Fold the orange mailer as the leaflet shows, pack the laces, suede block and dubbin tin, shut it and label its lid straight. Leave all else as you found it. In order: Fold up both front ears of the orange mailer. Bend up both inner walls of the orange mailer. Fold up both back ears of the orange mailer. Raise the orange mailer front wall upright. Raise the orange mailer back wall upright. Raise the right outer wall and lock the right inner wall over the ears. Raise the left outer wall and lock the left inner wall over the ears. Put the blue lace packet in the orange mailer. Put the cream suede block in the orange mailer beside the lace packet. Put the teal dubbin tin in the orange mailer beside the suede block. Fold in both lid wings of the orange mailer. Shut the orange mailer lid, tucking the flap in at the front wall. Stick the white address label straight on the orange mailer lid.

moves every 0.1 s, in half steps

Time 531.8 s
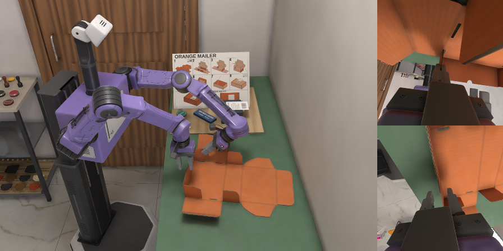C537 R491773543509600499598491484036e430666510 L510783578430571506490499401002e488717626

R504534499
R504544499
R506546499
R504542499
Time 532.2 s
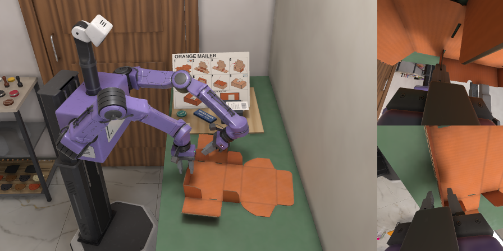C537 R491780543509600499598491483036e434669511 L510783578430571506490499401002e488717626

R504528499500498500500
R502516500
hold
R500502500500500500480
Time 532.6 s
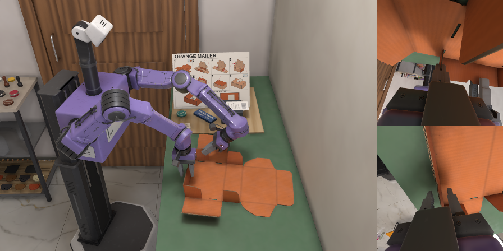C537 R492783543509600499598491484036e436670512 L510783578430571506490499401002e488717626

R500500500
hold
hold
R500500500500500500484
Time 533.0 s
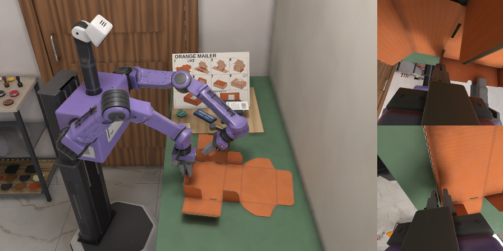C537 R492783543509600499598491484016e436670512 L510783578430571506490499401002e488717626

hold
hold
R500500500
L498504498502500500523
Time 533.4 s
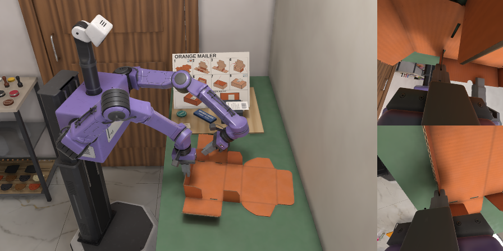C537 R492783543509600499598491484002e436670512 L510783578429571506490499401004e488717626

hold
hold
L500500500
L500496500500502498500
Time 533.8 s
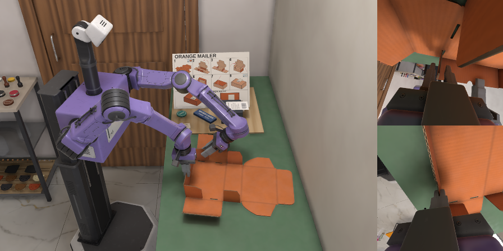C537 R492783543509600499598491484002e436670512 L510784578429571507490500401025e488717626

L508480500497508496500
L516462499493516495500
L522450498488526490503
L526450495484534489505
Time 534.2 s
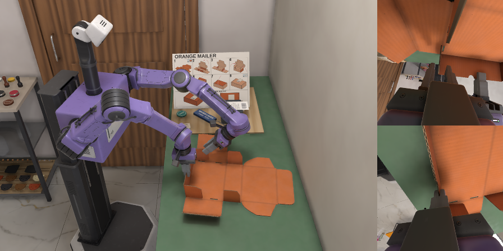C537 R492783543509600499598491484002e436670512 L512778578433573510480496402030e488715625

L525460493483540485500
L523474491481544485503
L520484490480544484500
L520492488481544485503e495494497
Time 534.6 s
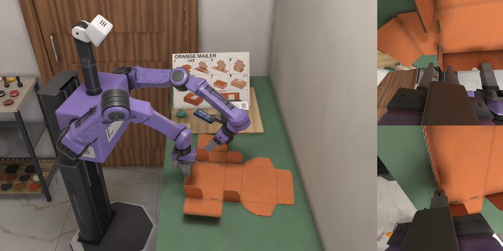C537 R492783543509600499598491484002e436670512 L516774577443580517456488411036e487711623

L518496488481544485500
L520496486481544485505
L522496486480544484500
L523496483480544484506
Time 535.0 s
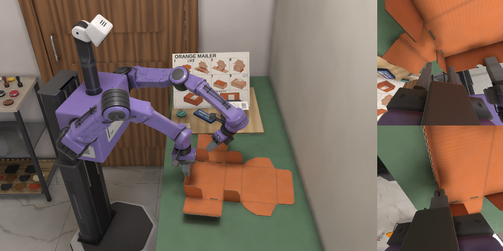C537 R492783543509600499598491484002e436670512 L519773574455587521434484426047e487710622

L527498482480544484500
L533498479481544485510
L540498476481542485500
L547498472480542484510
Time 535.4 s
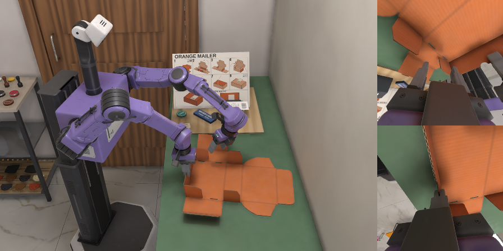C537 R492783543509600499598491484002e436670512 L524773571466592521419483444057e486710621

L553500469478542484500
L555500469480544484510
L553506471480544484500
L551512471480544484507
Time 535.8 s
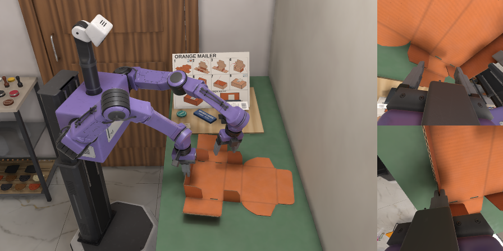C537 R492783543509600499598491484002e436670512 L532773566479596516407485468077e485712616

L548526476480544484500
L545538481480544484506
L538556488480544484500e514524528
L534570495478544484504
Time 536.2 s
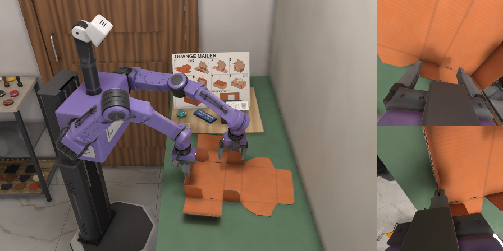C537 R492783543509600499598491484002e436670512 L540780563492599509400493497094e485715616

L528574498481540485500
L522566500483534487500
L514544499488522492500
hold
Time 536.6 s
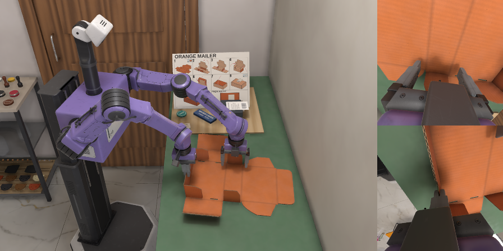C537 R492783543509600499598491484002e436670512 L544789563499600500401499515094e487719622

L502508500
hold
hold
hold
L504500540500498500500
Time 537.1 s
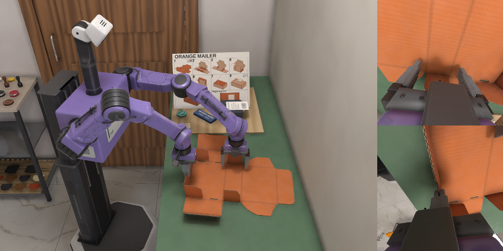C537 R492783543509600499598491484002e436670512 L544790563500600500401500516094e488720623

L503500575
L489500580500496500500
L472500554
L465498527
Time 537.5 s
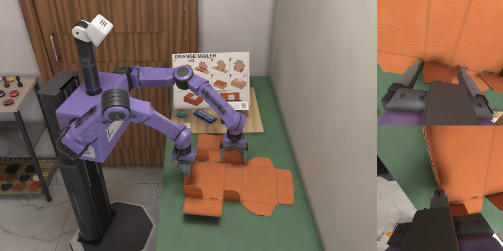C537 R492783543509600499598491484002e436670512 L543790573500600499401500514094e490715635

L468494513
L471488508
L473480507e500484522
L473474505e498484523
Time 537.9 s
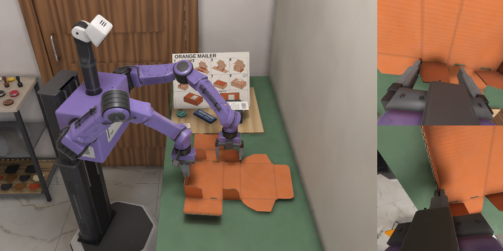C537 R491783543508600499599492487003e436670511 L539788575501600500401501514094e490712641

L470468504
L466464503
L460462504500502502496
L456464503
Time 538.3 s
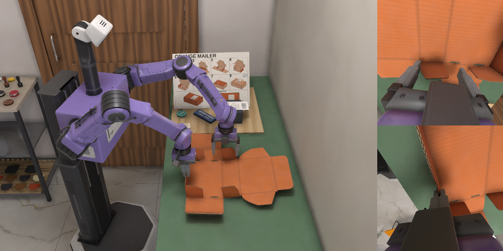C537 R491783543507600499599493487004e436671511 L534782576501600500401501514092e489708645

L454466503501500504496
L451474502
L449480502501500504495
L447490498e496488519
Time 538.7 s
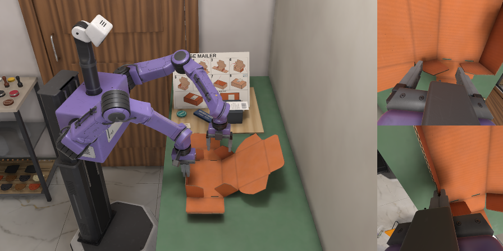C537 R491783543507600499599492487005e436671511 L528778577501600500401501514084e488702649

L446500496500500502496
L452510495
L459518498
L469524500
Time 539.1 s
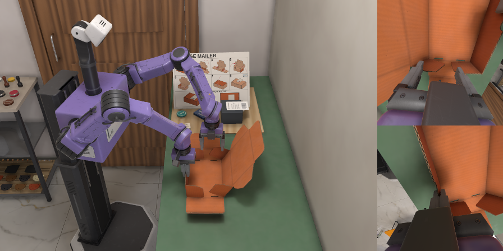C537 R491783543508600499599492487005e436671511 L519776576502600500401502514081e487700652

L480530500
hold
hold
hold
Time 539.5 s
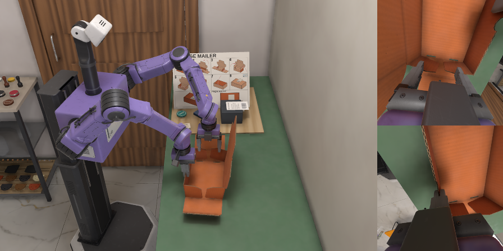C537 R491783543508600498599491486003e436670512 L517778576503600500401503514080e487700652

L493516504501498506500
L489512506501496506500
L485514509
L487518507501496504500
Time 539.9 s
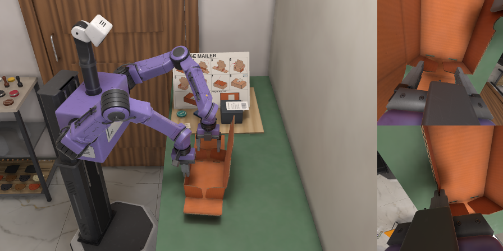C537 R491783543508600498599492487003e436670512 L516778577501600500401501513080e487700653

hold
hold
L494516501
hold
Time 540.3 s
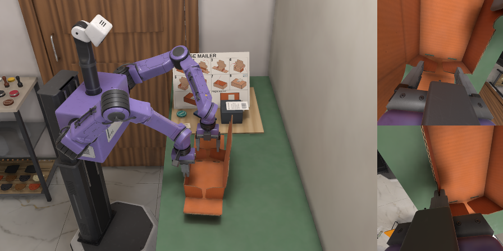C537 R491783543508600499599492487003e436670512 L515778577501600500401501512079e487700653

hold
R506498501502508500522
R508492498502508500531
R511460486502508500500
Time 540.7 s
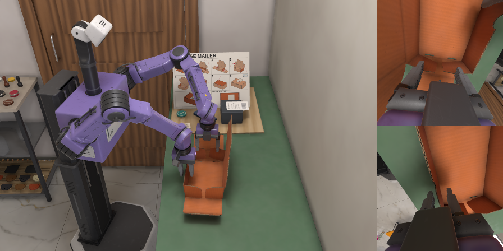C537 R491783543508600499598492485034e436670511 L515778578500600500401500512080e487700653

R517430470502510502497
R517430452507520505500
R517456442512532510497
R515482434514540511500
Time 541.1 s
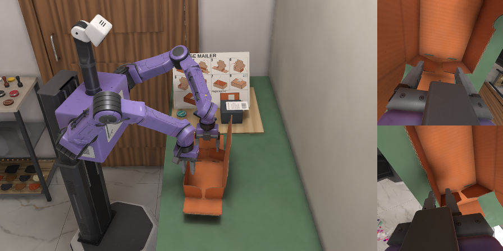C537 R494773535506600503596495472028e431668505 L514778578500600500401500512080e487700653

R515498434515542513496
R513502434515544513500
R513502434517544513497
R513502434517544513500
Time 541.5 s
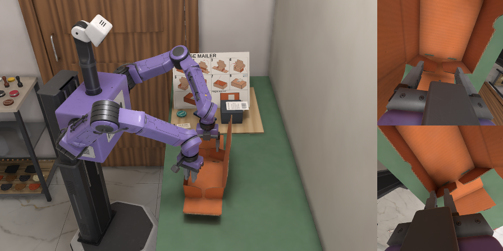C537 R496772526501600510588504452021e430671497 L514778578500600500401500512080e487700653

R515502434517542513497
R515504434515542513500
R516504436515542513496
R516504436515544513500
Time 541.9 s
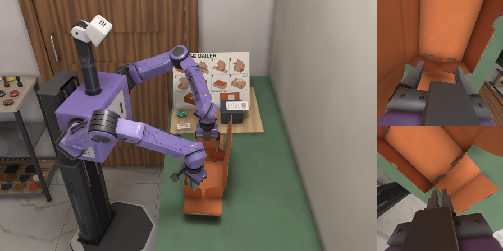C537 R498773514497598521571517431014e430675490 L514778578500600500401500512080e487700653

R516502436517544513497
R515502434517544513500
R516502436516542511500
R516502436514542511500
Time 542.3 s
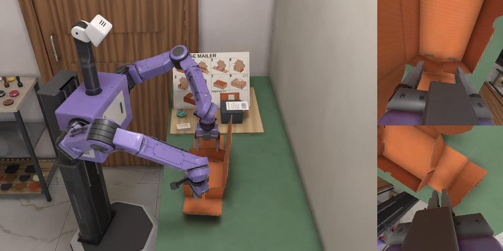C537 R500773503496595531550529418011e430680485 L514778578500600500401500512080e487700653

R518502435514544511496
R518502435515544513500
R518502435517544513495
R518506435517542513500
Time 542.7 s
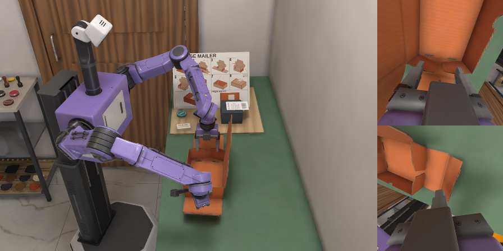C537 R503773492498591540526539412000e430685480 L514778578500600500401500512080e487700653

R516512438517542513500
R515528442515542513500
R515544450514542511500
R513550461512538510500
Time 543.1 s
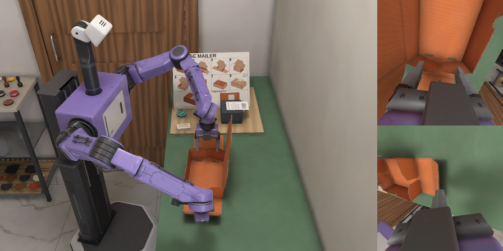C537 R505776484502588548505547412000e431692477 L514778578500600500401500512080e487700653

R511546471510530508500
R507530482507518505500
R504516491
hold
